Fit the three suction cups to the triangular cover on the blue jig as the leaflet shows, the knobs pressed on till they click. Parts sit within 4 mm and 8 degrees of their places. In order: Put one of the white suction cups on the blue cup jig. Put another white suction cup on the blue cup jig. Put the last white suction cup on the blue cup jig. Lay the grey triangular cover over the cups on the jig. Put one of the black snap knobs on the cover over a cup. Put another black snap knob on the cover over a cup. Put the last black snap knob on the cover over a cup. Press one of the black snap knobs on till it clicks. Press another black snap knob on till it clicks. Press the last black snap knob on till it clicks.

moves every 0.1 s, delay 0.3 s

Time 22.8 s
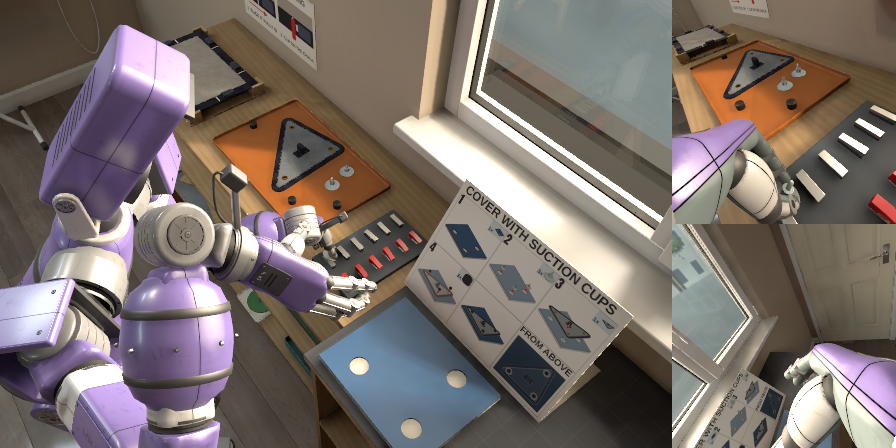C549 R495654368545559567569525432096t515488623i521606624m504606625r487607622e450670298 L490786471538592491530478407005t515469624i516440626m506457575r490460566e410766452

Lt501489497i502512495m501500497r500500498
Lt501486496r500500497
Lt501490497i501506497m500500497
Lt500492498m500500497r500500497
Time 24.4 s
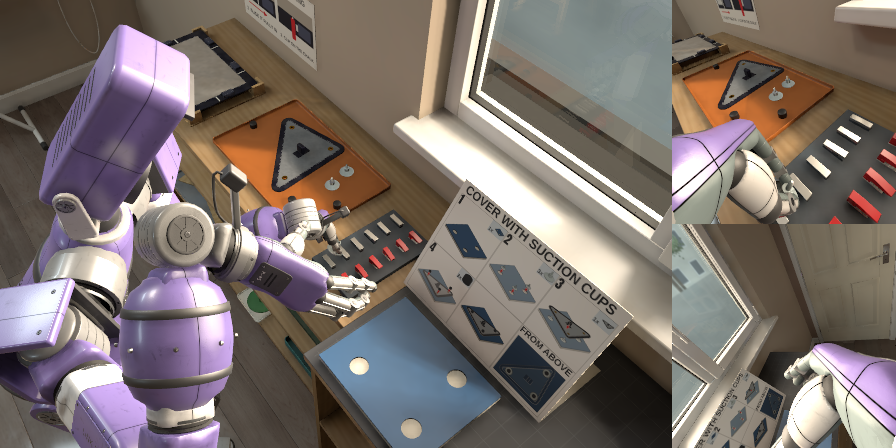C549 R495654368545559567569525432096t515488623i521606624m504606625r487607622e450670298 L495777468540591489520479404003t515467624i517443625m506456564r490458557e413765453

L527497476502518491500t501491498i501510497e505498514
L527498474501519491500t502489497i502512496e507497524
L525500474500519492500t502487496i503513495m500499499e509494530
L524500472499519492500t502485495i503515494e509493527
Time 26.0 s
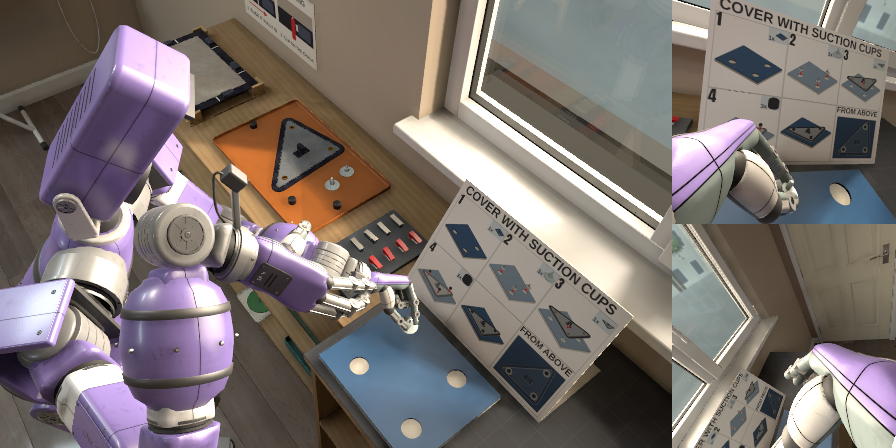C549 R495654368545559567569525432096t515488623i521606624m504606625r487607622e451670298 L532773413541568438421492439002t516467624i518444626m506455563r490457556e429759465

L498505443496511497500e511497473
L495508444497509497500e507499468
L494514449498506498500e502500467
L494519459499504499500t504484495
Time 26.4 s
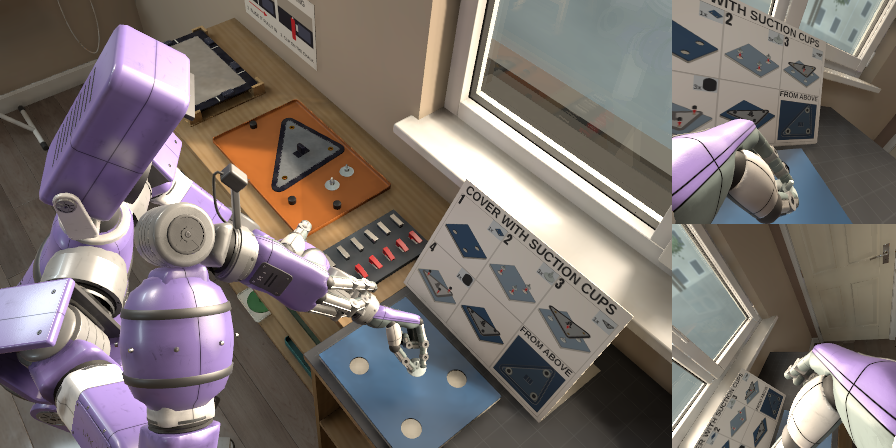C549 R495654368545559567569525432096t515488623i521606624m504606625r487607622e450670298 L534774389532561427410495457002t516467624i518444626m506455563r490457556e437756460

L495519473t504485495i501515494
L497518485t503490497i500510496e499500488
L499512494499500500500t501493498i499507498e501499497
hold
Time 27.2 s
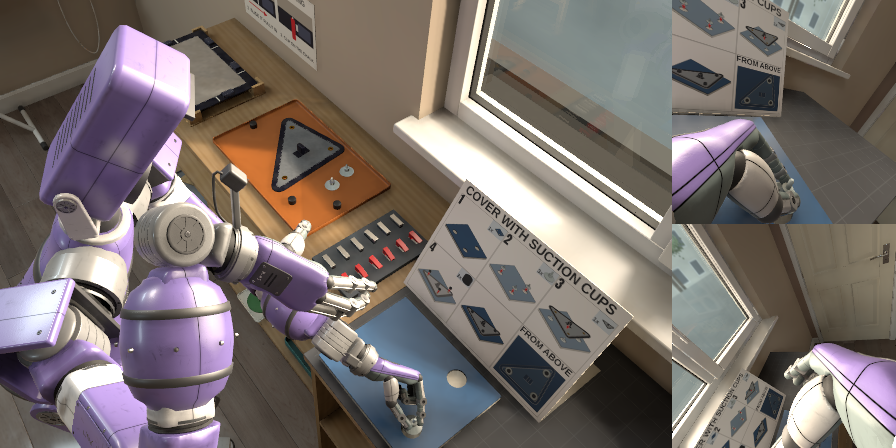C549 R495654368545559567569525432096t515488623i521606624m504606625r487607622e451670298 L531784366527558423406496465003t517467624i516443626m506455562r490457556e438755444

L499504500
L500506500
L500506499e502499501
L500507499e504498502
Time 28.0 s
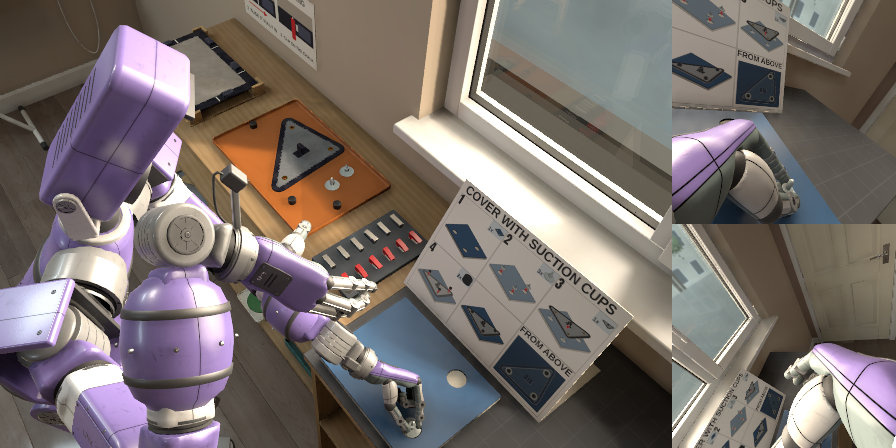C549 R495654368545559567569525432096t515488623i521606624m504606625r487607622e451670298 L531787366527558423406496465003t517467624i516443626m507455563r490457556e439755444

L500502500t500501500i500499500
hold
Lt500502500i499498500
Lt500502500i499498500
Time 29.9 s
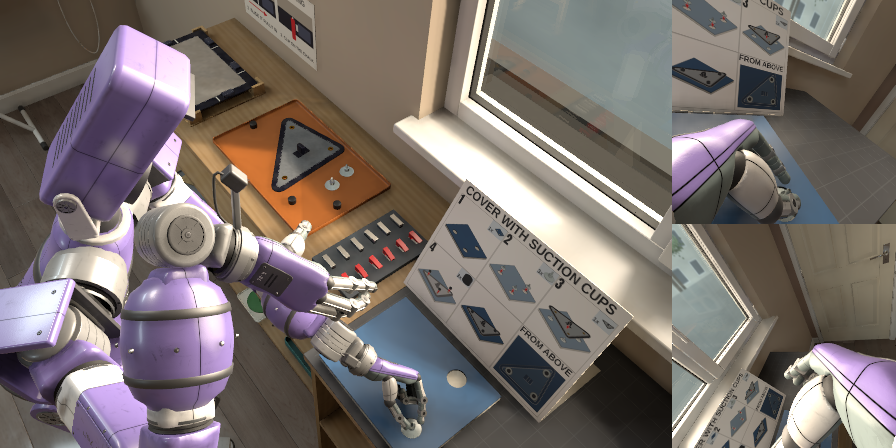C549 R495654368545559567569525432096t515488623i521606624m504606625r487607622e451670298 L531784368528558423407496464008t517469624i516438626m507455564r490457557e439755446

L483491552501488500500e473510530
L482497555501488500500m500500502r500500502e471509529
L483500554501488501500e470507528
L483501555501487501500m500500502e470505527
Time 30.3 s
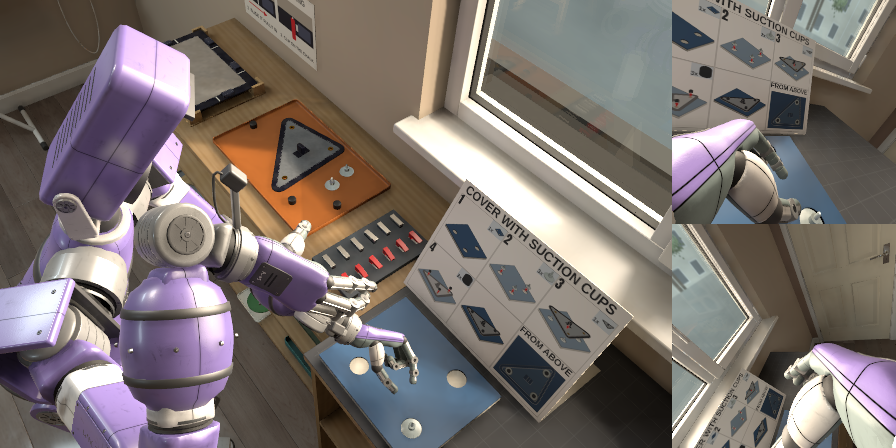C549 R495654368545559567569525432096t515488623i521606624m504606625r487607622e450670298 L525775385537559428412497452015t515474624i515431625m507456570r490460564e432758457

L482500556502487501500m500500502e470502527
L482500555502488500500m500500502e470500526
L483500554501488500500m500500502e471498525
L483501554501488501500e471496524
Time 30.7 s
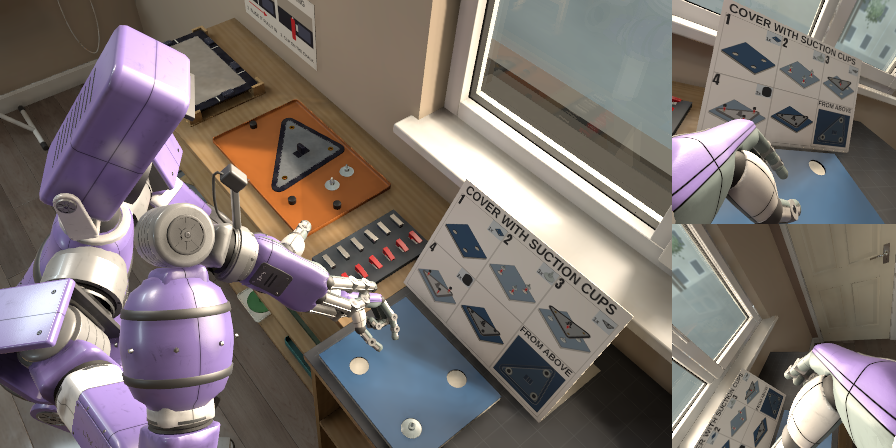C549 R495654368545559567569525432096t515488623i521606624m504606625r487607622e451670298 L518774408549561437422497437015t515474624i515431625m507456571r490460566e420761468

L483501553501488501500e472494523
L483501555502487501500e472492523
L483500554502487501500e474491521
L483500554501488501500e474490521
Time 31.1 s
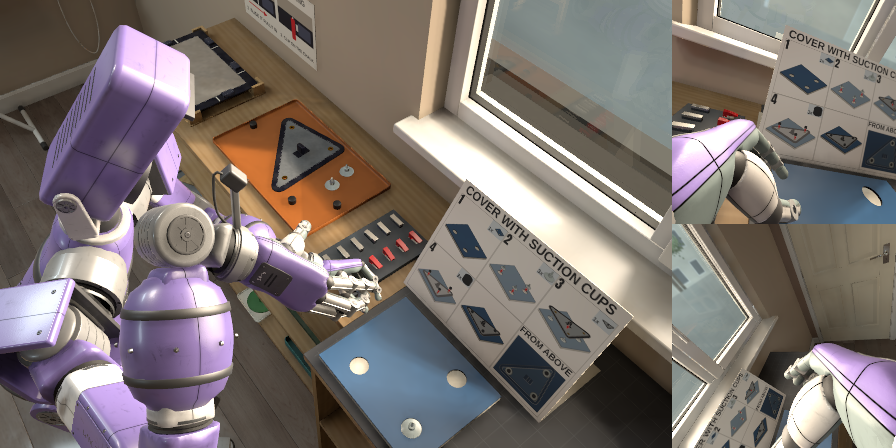C549 R495654368545559567569525432096t515488623i521606624m504606625r487607622e451670298 L511774431558562447434498425015t515474624i515432625m507457573r490460566e408761479

L483500553501488501500e475489520
L483500554501488501500e476487519
L483500554501487501500e477485518
L483501554501487501500e477485517
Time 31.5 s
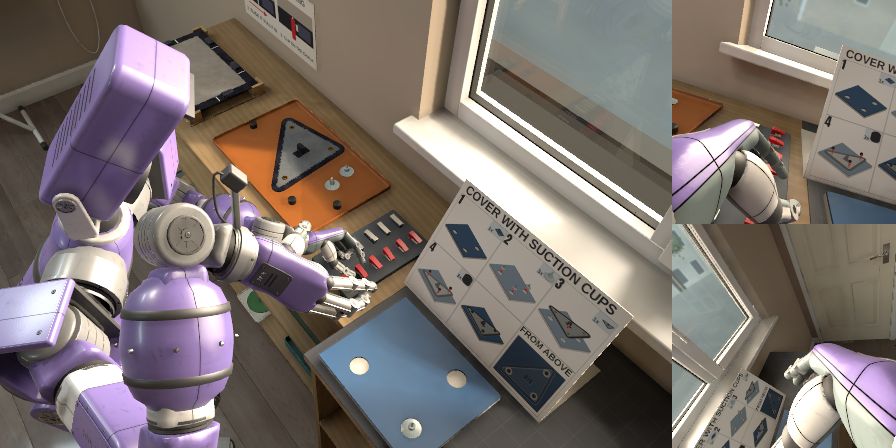C549 R495654368545559567569525432096t515488623i521606624m504606625r487607622e450670298 L503775454565564459448498414015t515474624i515432625m507457574r490460566e396757489

L484500553501488501500e479485515
L484500553501488501500e480485513
L483500554501487502500e481485511
L483500555501487502500e483485510
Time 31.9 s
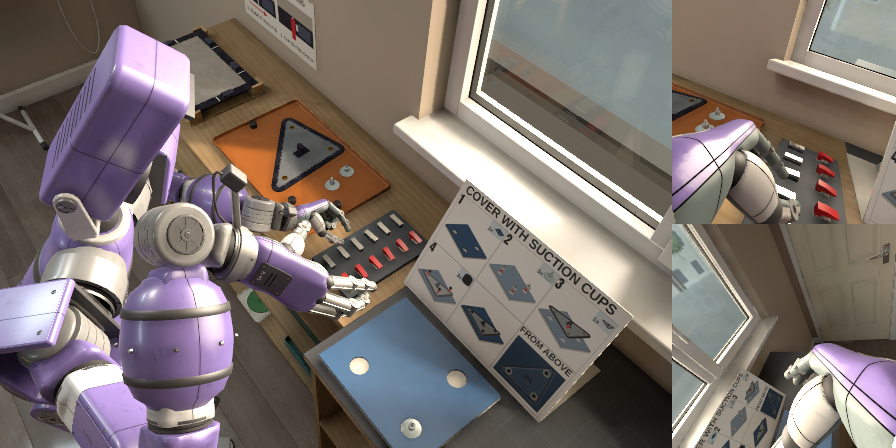C549 R495654368545559567569525432096t515488623i521606624m504606625r487607622e451670298 L496774477571565472465498406015t515474624i515432625m507457574r490460566e386750497

L484501553501488501500e485486508
L484501553501488501500e486488507
L483503554501487502500e488490505
L484505551501488502500e491492504
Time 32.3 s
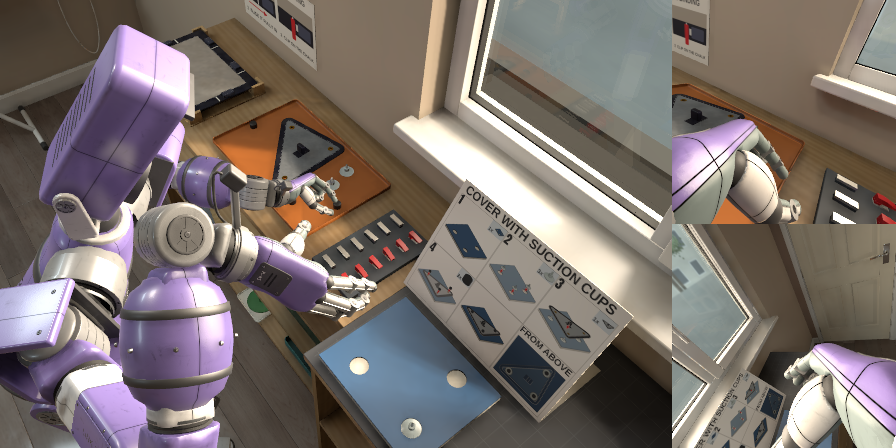C549 R495654368545559567569525432096t515488623i521606624m504606625r487607622e450670298 L489774500573567485481499402015t515474624i515432625m507457574r490460566e377744502

L486506546501489501500e494494502
L489508538501491501500e496498500
L492509527501493501500e499500499
L495510517
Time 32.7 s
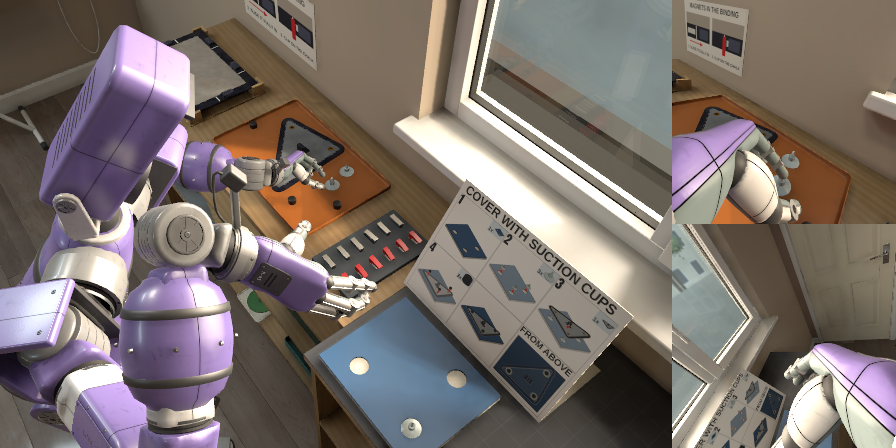C549 R495654368545559567569525432096t515488623i521606624m504606625r487607622e451670298 L482776522573568498498499400015t515474624i515432625m507457574r490460566e372739504

L498506507500498500500
L499503502
hold
hold
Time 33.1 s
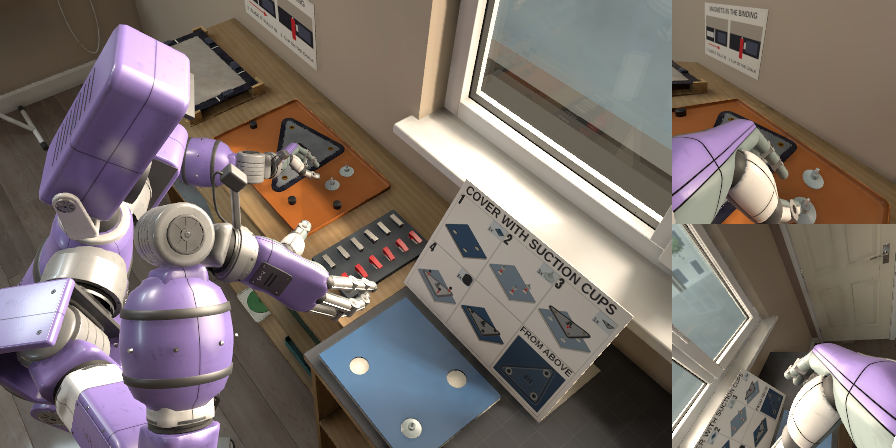C549 R495654368545559567569525432096t515488623i521606624m504606625r487607622e450670298 L479780533572569505506500400015t515474624i515432625m507457574r490460566e371738505

L504504499
L508508499
L512513499
L515516500
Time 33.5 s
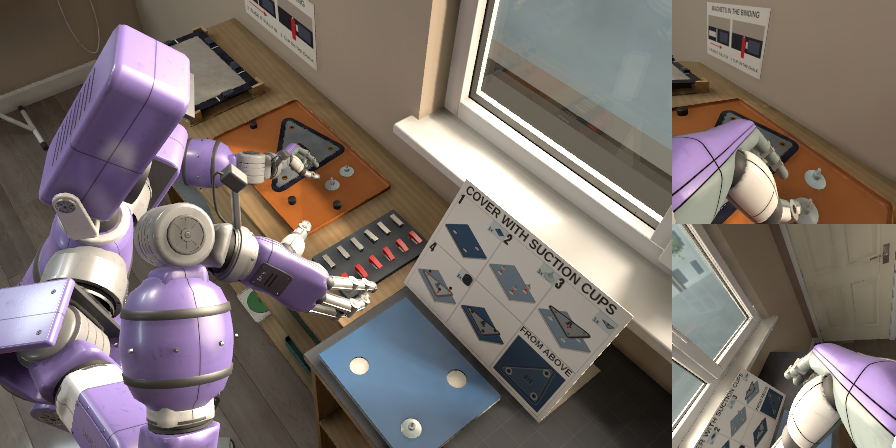C549 R495654368545559567569525432096t515488623i521606624m504606625r487607622e450670298 L479780533572569505507500400015t515474624i515432625m507457574r490460566e371739504

L516518500
L514516500
L511513500e513505499
L508509501e509502501
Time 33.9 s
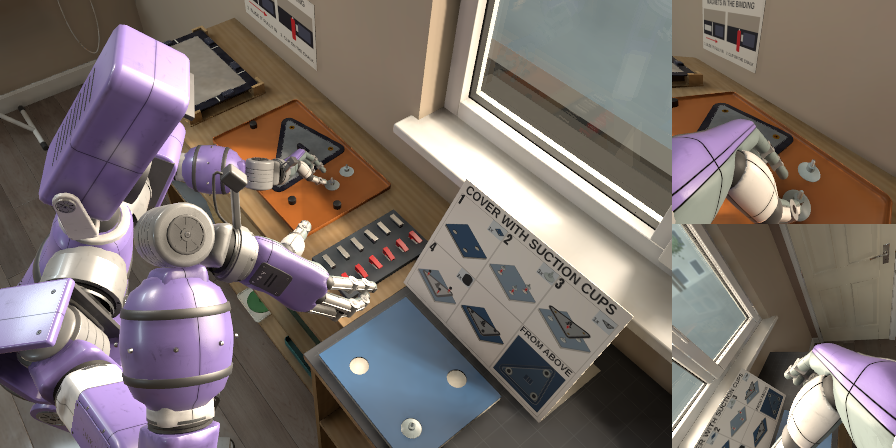C549 R495654368545559567569525432096t515488623i521606624m504606625r487607622e450670298 L484786533572569505507500400015t515474624i515432625m507457574r490460566e376742503

L504504501e505501501
Le501501500
hold
Lt500496500i500504500
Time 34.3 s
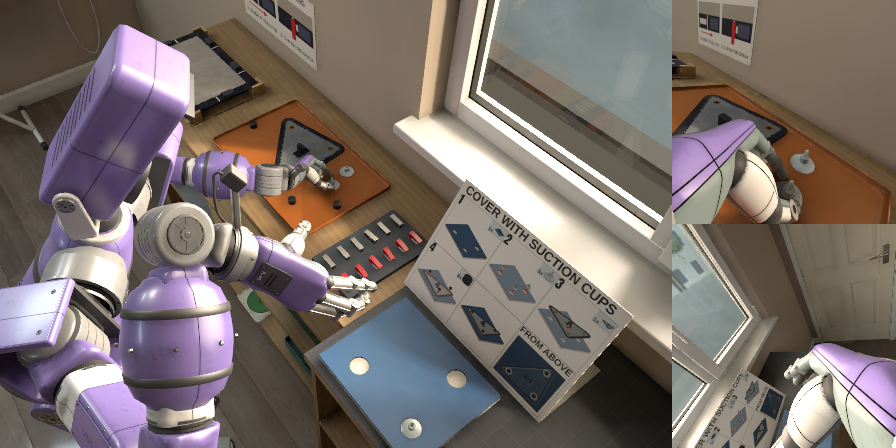C549 R495654368545559567569525432096t515488623i521606624m504606625r487607622e450670298 L488791533572569505507500400015t515474624i515432625m507457574r490460566e381745502

hold
Li500504500
Lt500497500i500504500
Lt500497500i500504500
Lt500497500i500504500
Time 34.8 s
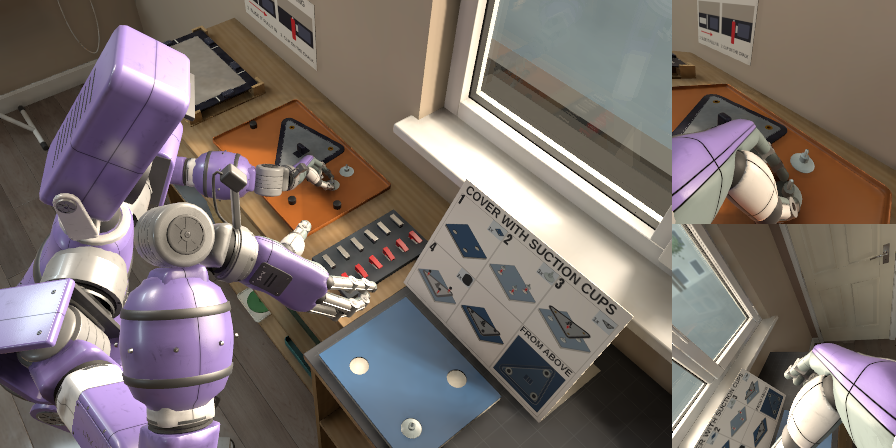C549 R495654368545559567569525432096t515488623i521606624m504606625r487607622e451670298 L488791533572569505507500400010t515471624i515435625m507457574r490460566e382745502

Lt500497500i501505500
Lt500497500i501505500
Lt500496500i501505500
Lt500497499i500504499
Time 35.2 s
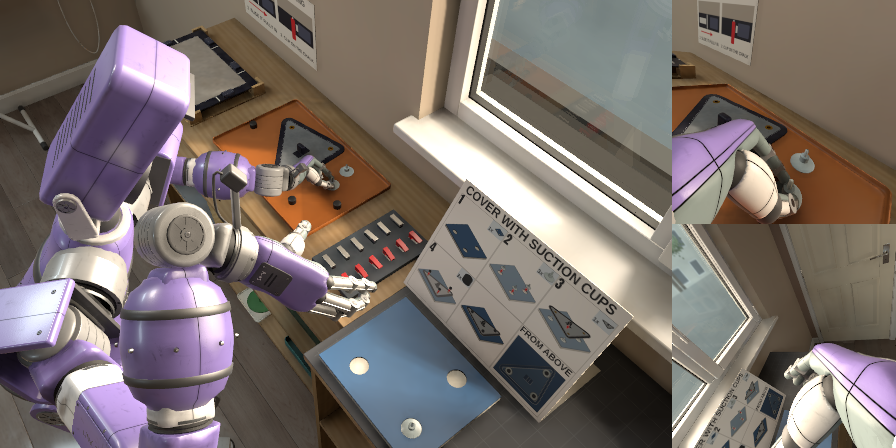C549 R495654368545559567569525432096t515488623i521606624m504606625r487607622e451670298 L488791533572569505507500400005t515468624i515439625m507457574r490460566e382745502

Lt500491497i501509496m500500498r500500498
Lt501485494i502515493m500500497r500500497
Lt502483494i503515494
Li503515494m500500497r500500497
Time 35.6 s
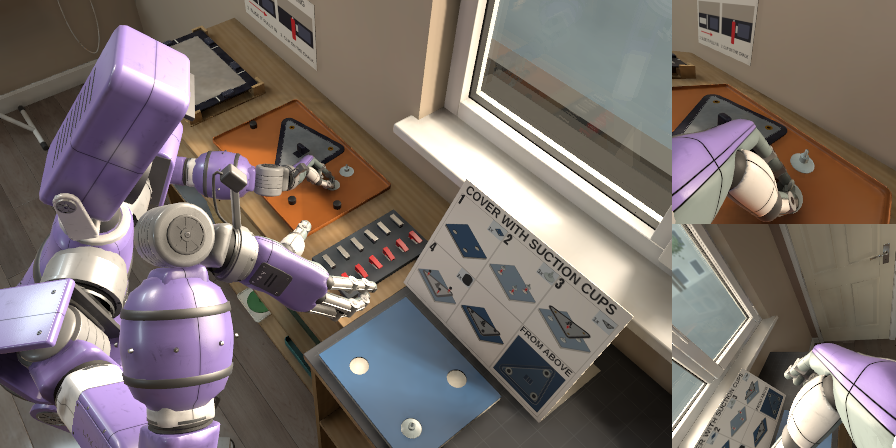C549 R495654368545559567569525432096t515488623i521606624m504606625r487607622e451670298 L488790533572569505507500400003t515467624i516441626m507456574r490460566e381745502

Lm500500497r500500497
Lm500500497
Lt501484495m500500497r500500497
L500495499
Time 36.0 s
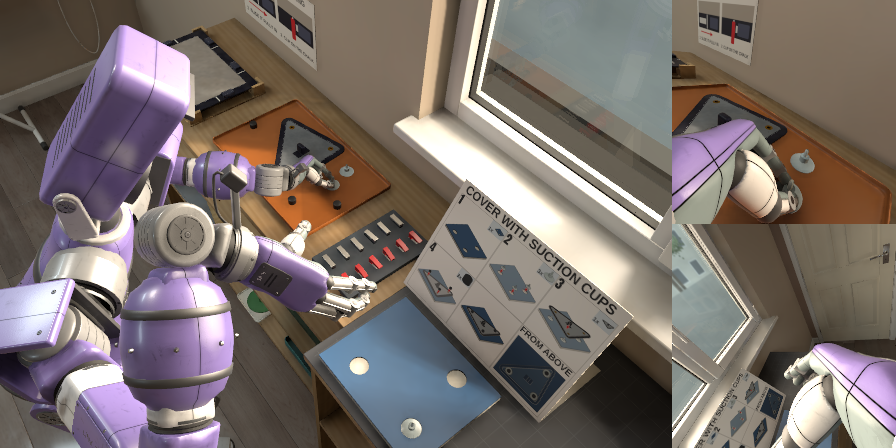C549 R495654368545559567569525432096t515488623i521606624m504606625r487607622e451670298 L488791533572569505507500400001t516466624i517442625m507456570r490460562e381745502

L501487499m500500497r500499497
L504478493500502500500
L508471484500504500500i502516494m500500497r500499498
L513472472500507500500e507494508
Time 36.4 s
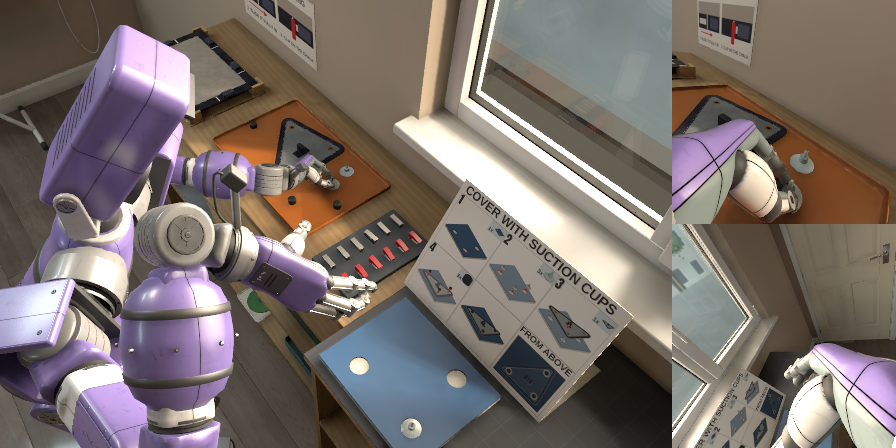C549 R495654368545559567569525432096t515488623i521606624m504606625r487607622e451670298 L488789533572569505507500400001t515465624i517442625m507456567r490460559e381745502

L519477461500509500500e513498505
L522484454500511500500t503484495m500499499r500499499e517503501
L524491451500511500500e520508496
L524496450500511500500e522510493
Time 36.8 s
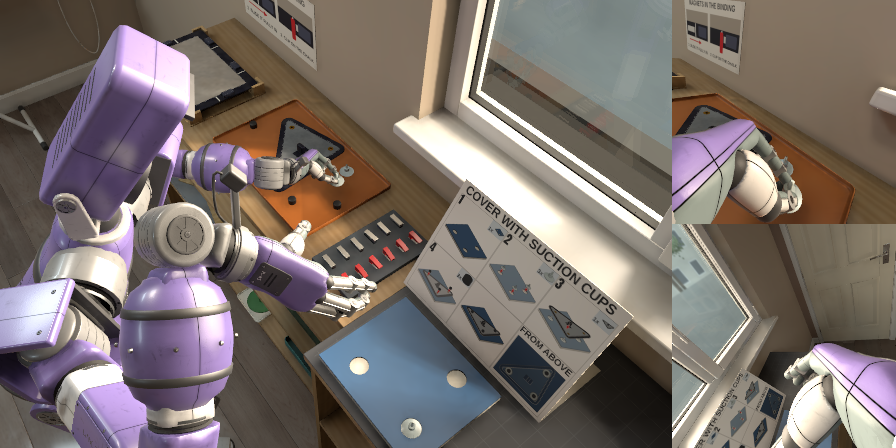C549 R495654368545559567569525432096t515488623i521606624m504606625r487607622e451670298 L492778524572569500500500400001t515465624i517442625m507456564r490458557e382743505

L524498449500512500500e523512490
L524500450500512500500e523512488
L524501450500512500500e525512486
L524500451500512500500e525511485
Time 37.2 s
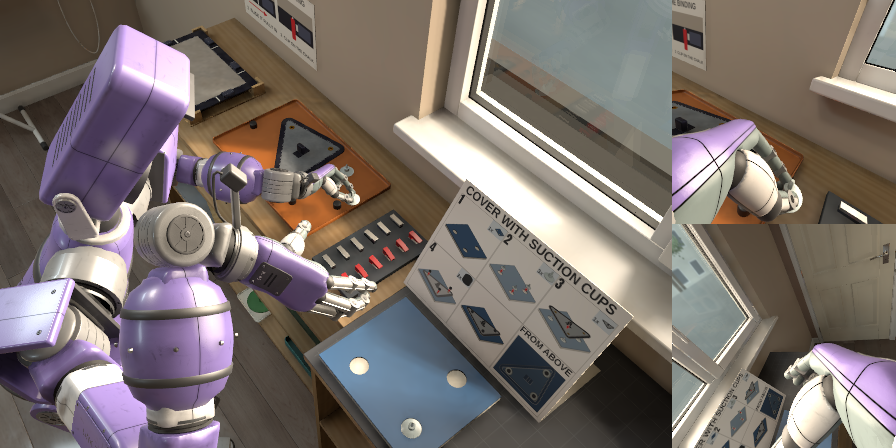C549 R495654368545559567569525432096t515488623i521606624m504606625r487607622e451670298 L502775504571569489485500401002t516465624i517442625m507455563r490457556e390746504

L523501450499512500500e526511484
L523500451499511500500e527510483
L524500450500511500500e528508481
L525499449500512500500
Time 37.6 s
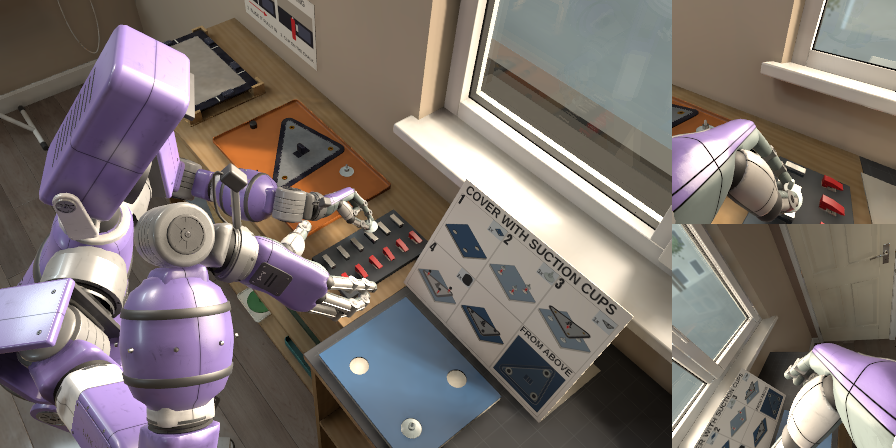C549 R495654368545559567569525432096t515488623i521606624m504606625r487607622e450670298 L513775482568570477468501405002t516465624i517442625m507455563r490457556e401751498

L525499449500512500500
L524500449499512500500
L524500450499512500500e528502478
L524500450500512500500e529500479
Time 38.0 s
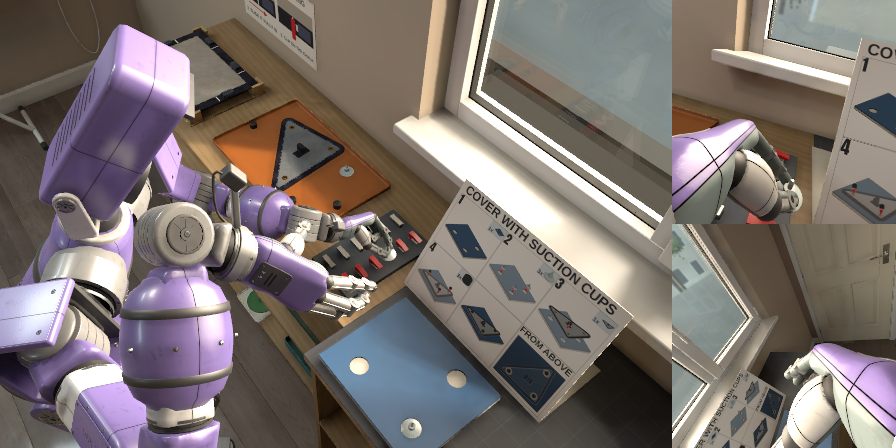C549 R495654368545559567569525432096t515488623i521606624m504606625r487607622e450670298 L523775461564570467453500412002t516465624i517442625m507455563r490457556e413754490

L524500449500512500500e530498477
L524500449500511500500e529497475
L524499451500511500500e528494474
L524500450499511500500e528492473
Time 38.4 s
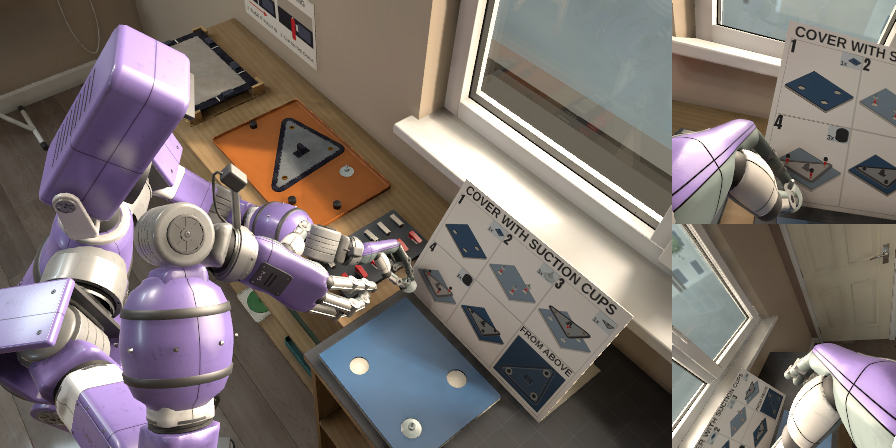C549 R495654368545559567569525432096t515488623i521606624m504606625r487607622e450670298 L533775440557570456439500421002t516465624i517442625m507455563r490457556e425756480

L524500450499512500500
L524503450500512500500
L524505451500511500500
L521510456500509500500
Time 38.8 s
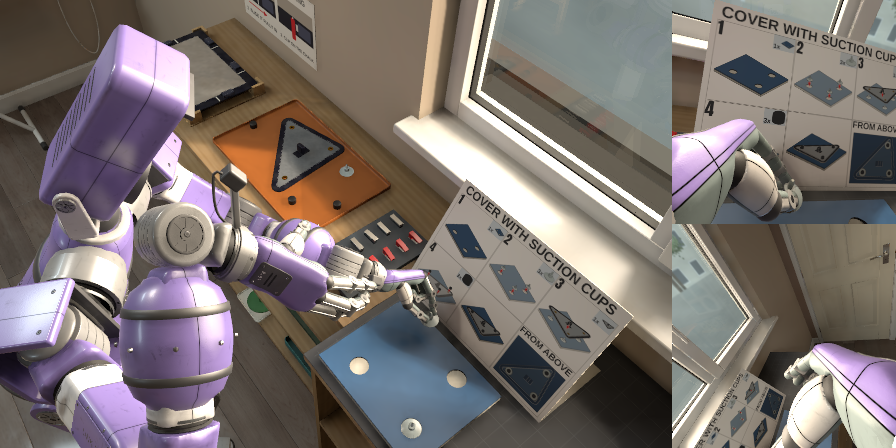C549 R495654368545559567569525432096t515488623i521606624m504606625r487607622e450670298 L543775418549569447427500432002t516465624i517442625m507455563r490457556e437753469

L517514464500508500500
L512517474500506500500
L507516486500503500500
L503513494
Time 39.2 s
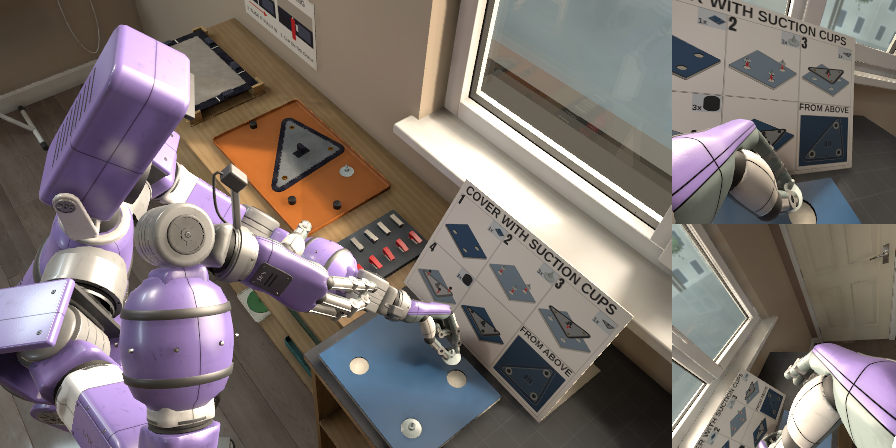C549 R495654368545559567569525432096t515488623i521606624m504606625r487607622e450670298 L553778398540570441417500444002t516465624i517442625m507455563r490457556e448748456

hold
L500502500499500500500
hold
hold
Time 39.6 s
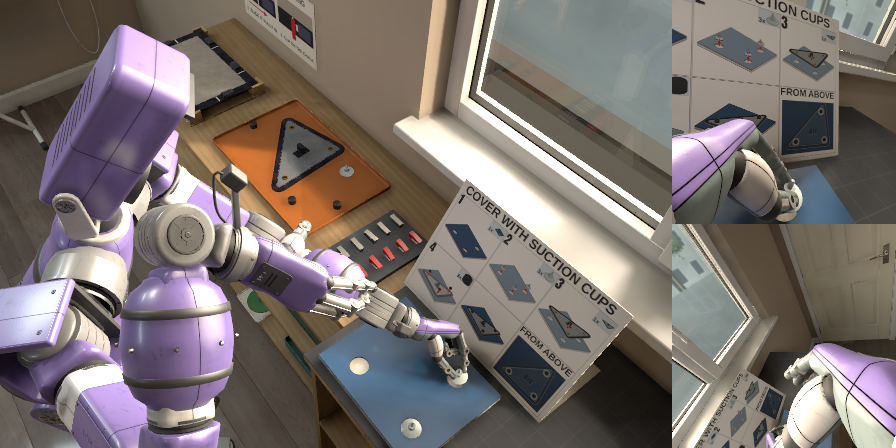C549 R495654368545559567569525432096t515488623i521606624m504606625r487607622e450670298 L556784393538570439415500448002t516465624i517442625m507455563r490457556e452745448

L500502501
L500504502e502499503
L500506502
L501507501
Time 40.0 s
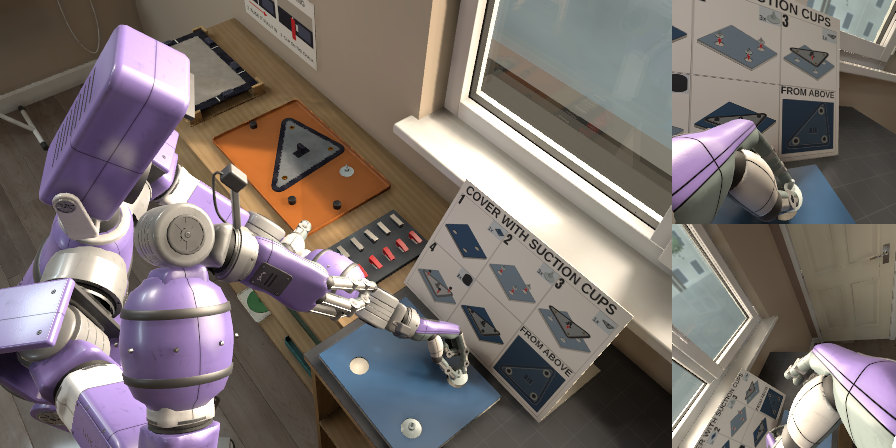C549 R495654368545559567569525432096t515488623i521606624m504606625r487607622e450670298 L556784393538569438415500448002t516465624i517442625m507455563r490457556e452745448

L500508500
L500507500
L500505500
L500504500t502488496i501512496
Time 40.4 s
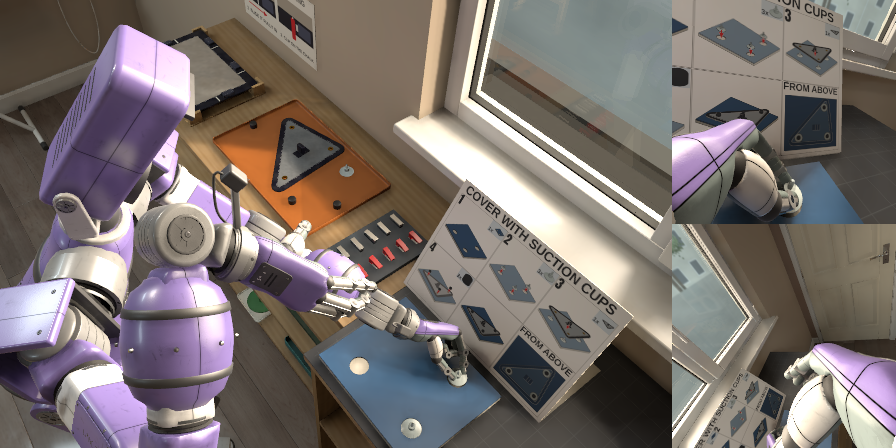C549 R495654368545559567569525432096t515488623i521606624m504606625r487607622e450670298 L556787393538569438415500448002t516465624i517442625m507455563r490457556e452745448

Lt501496499i500504499
Lt500501500i500499500
Lt500501500
Lt500502500i500498500
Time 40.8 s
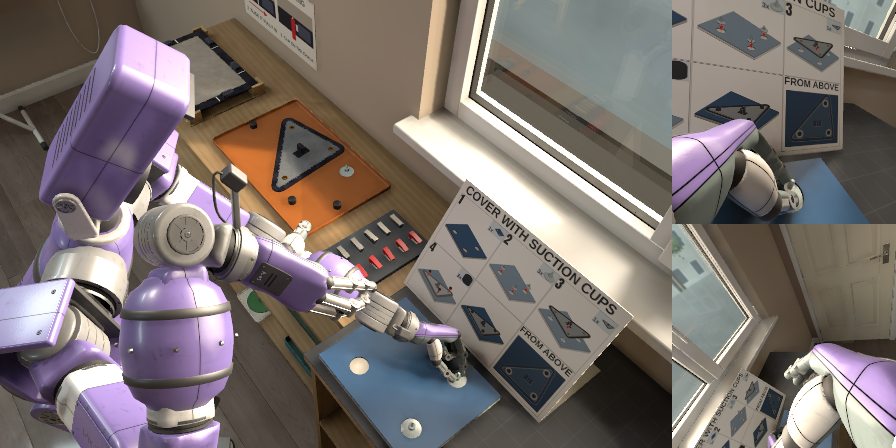C549 R495654368545559567569525432096t515488623i521606624m504606625r487607622e450670298 L556789393538569438415500448002t516465624i516442625m507455563r490457556e452745447

Lt500502500i500498500
Lt500502500i500498500
Li500498500m500500502r500501502
Li499498500m500501506r500501505
Lt499501500r500502507
Lr500502506
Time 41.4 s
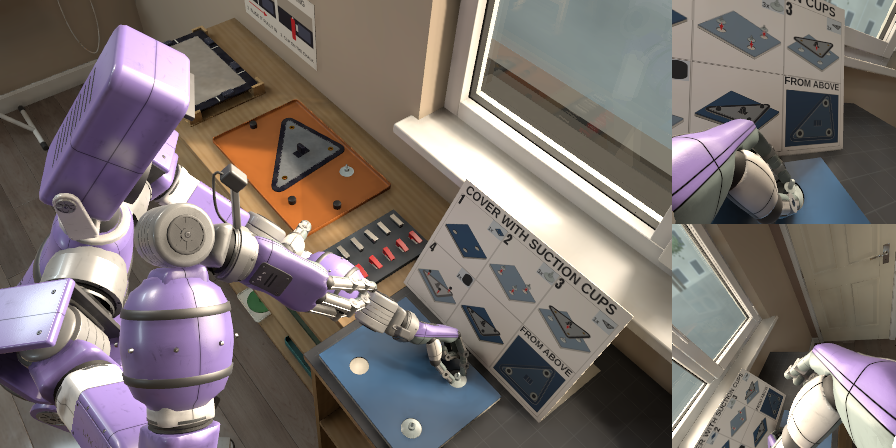C549 R495654368545559567569525432096t515488623i521606624m504606625r487607622e450670298 L556789393538569438415500448007t516469624i517438626m507455563r490458556e452745447

Lm499500502r500501505
Lm499500502
Lr500500502
Lm500500502
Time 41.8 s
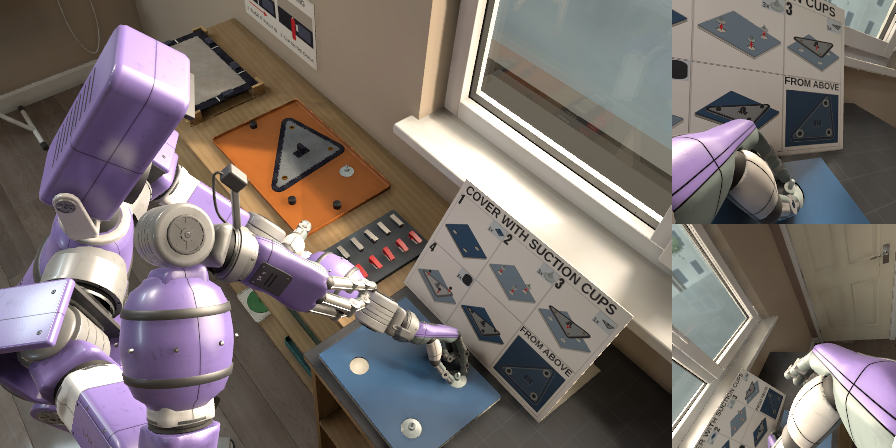C549 R495654368545559567569525432096t515488623i521606624m504606625r487607622e450670298 L556789393538569438415500448008t515470624i516436626m507456568r490460563e452745447

L500499500m500500502r500500501
L499491501m500500502
L496482504t500503500i499498500m500500502
L490474514500497500500t500504500i499496500m500500502
L482472525500494500500m500500502
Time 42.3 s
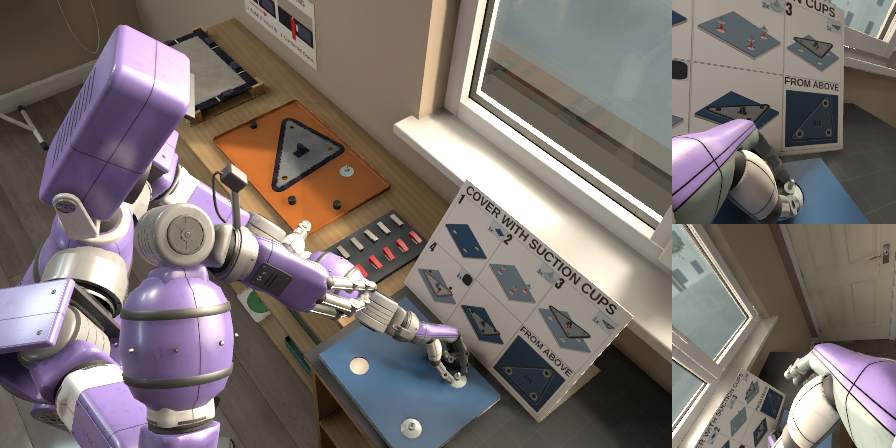C549 R495654368545559567569525432096t515488623i521606624m504606625r487607622e450670298 L556788393538569438415500448009t515470624i516436626m506457571r490460566e452745447

L475476536500492500500e478516534
L470483544500490500500e473516537
L469492549500489500500e469515536
L471497550500489499500e467513532
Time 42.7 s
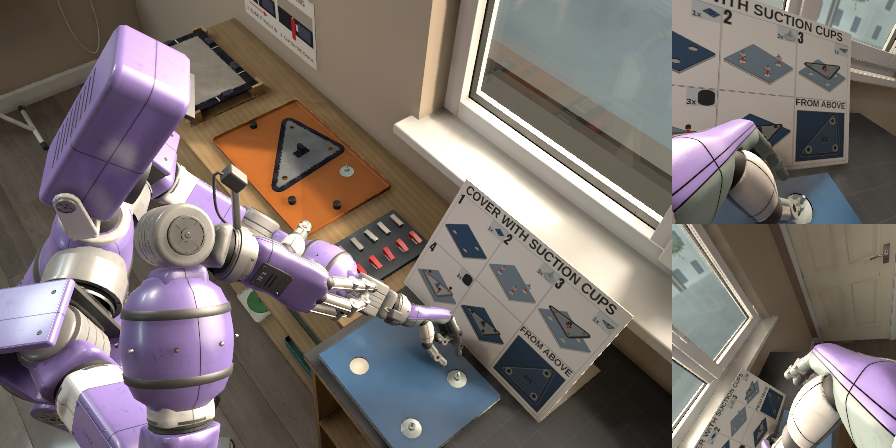C549 R495654368545559567569525432096t515488623i521606624m504606625r487607622e450670298 L550778400541569441418500443014t515474624i515433626m506457574r490460566e448748455

L471500552500488500500e466510532
L473500552499489500500
L474501553500489500500
L475501554500488500500
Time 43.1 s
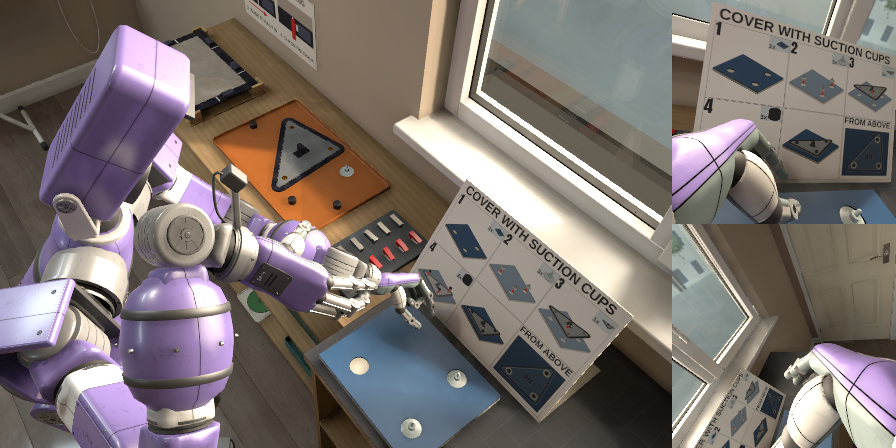C549 R495654368545559567569525432096t515488623i521606624m504606625r487607622e451670298 L538774421550569448428500431014t515474624i515433626m506457574r490460566e436754469

L477500553500488500500e470498527
L478501553500488500500e471495528
L478501554500489500500e471493527
L478501554500489500500e471492525
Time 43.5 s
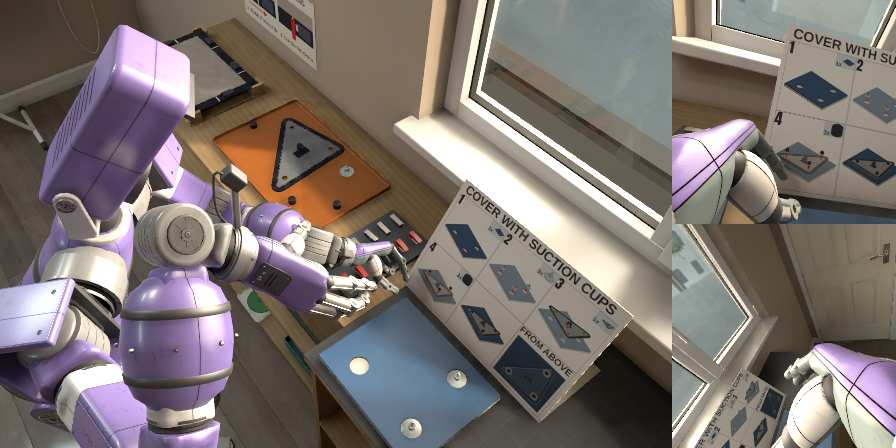C549 R495654368545559567569525432096t515488623i521606624m504606625r487607622e450670298 L527774443558569456440500420014t515474624i515433626m506457574r490460566e422757481

L479500554500489500500e473490523
L480500554500488500500e474489521
L481500555500488499500e475488520
L481500555500488499500e476487519
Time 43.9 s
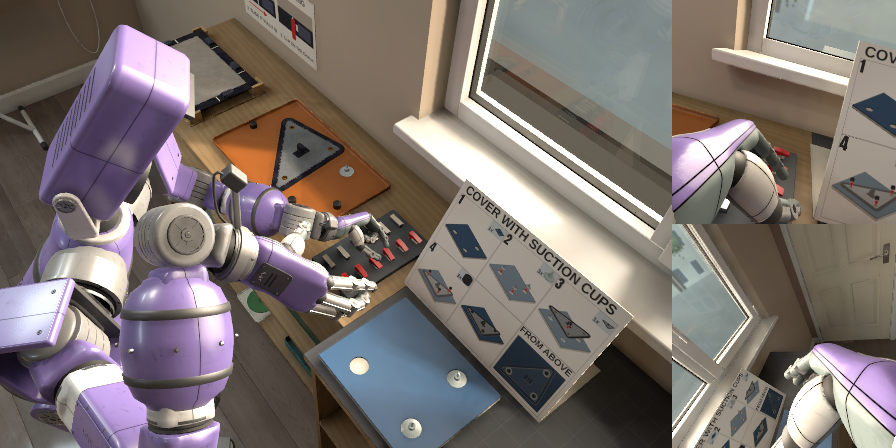C549 R495654368545559567569525432096t515488623i521606624m504606625r487607622e450670298 L518774466565569466454500411014t515474624i515433626m506457574r490460566e409754492

L481500554500489500500e477486517
L481500554501489500500e479486514
L481500555501488500500e480487513
L480501555500488500500e481487511
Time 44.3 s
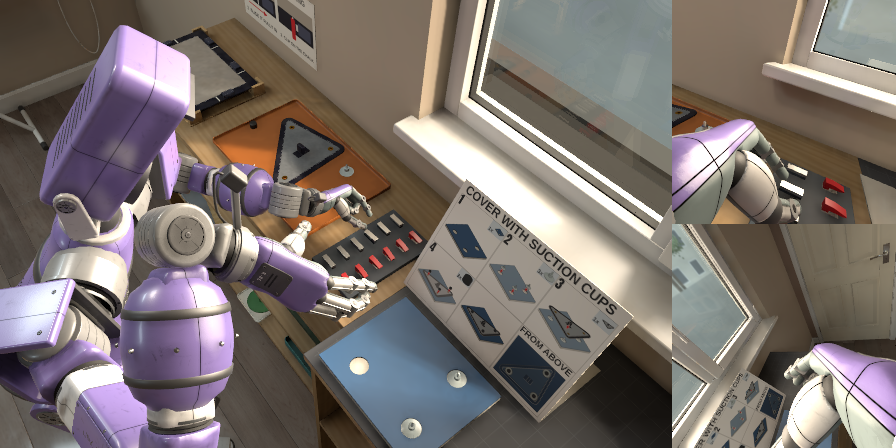C549 R495654368545559567569525432096t515488623i521606624m504606625r487607622e451670298 L509774489570568477469500405014t515474624i515433626m506457574r490460566e398748501

L480501555500488500500e482487510
L480501555500488500500e483488507
L480503555500488500500e485491505
L480505553501489500500e487493503
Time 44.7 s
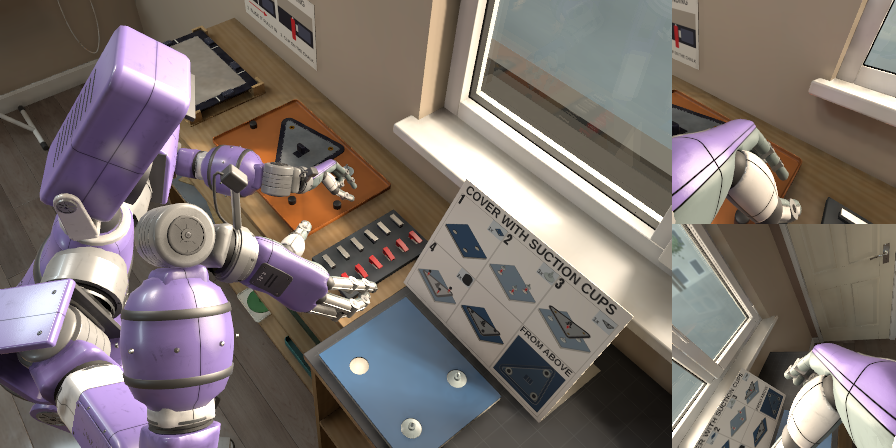C549 R495654368545559567569525432096t515488623i521606624m504606625r487607622e451670298 L501774512573568489485500401014t515474624i515433626m506457574r490460566e389743507

L482508546501490500500e490496502
L484508539500491500500e493498500
L488510527500493500500e496501498
L493510516
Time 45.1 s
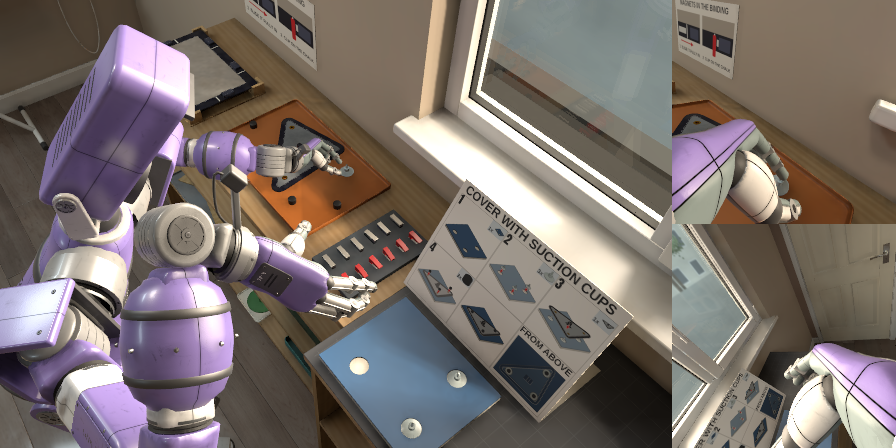C549 R495654368545559567569525432096t515488623i521606624m504606625r487607622e450670298 L492776535574568501501500400014t515474624i515433626m506457574r490460566e383738509

L497508507500498500500
hold
hold
hold
